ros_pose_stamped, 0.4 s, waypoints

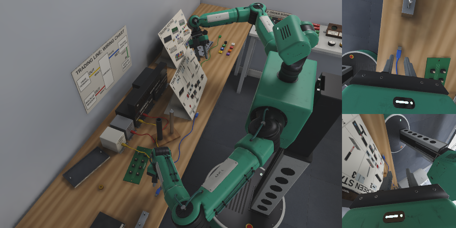R 493 -298 322, -48 42 -77, -87 -9 49, 40. L 446 421 56, 0 25 -97, 100 1 0, 30. Base. Camera 161 886 1192, 28 -60 -75, -91 -41 -1
right_pose: {position: {x: 0.4932, y: -0.2985, z: 0.3218}, orientation: {x: 0.656, y: -0.673, z: -0.341, w: 0.026}}
right_gripper: {position: 0.0397}
left_pose: {position: {x: 0.4460, y: 0.4207, z: 0.0558}, orientation: {x: -0.699, y: -0.704, z: -0.088, w: 0.090}}
left_gripper: {position: 0.0297}
base: {forward: 0.0000, left: 0.0000, turn_left: 0.000}

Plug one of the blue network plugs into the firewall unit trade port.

right_pose: {position: {x: 0.4928, y: -0.2987, z: 0.3217}, orientation: {x: 0.656, y: -0.673, z: -0.341, w: 0.026}}
left_pose: {position: {x: 0.4449, y: 0.4175, z: 0.0131}, orientation: {x: -0.703, y: -0.701, z: -0.087, w: 0.084}}
base: {forward: -0.0001, left: 0.0001, turn_left: 0.000}
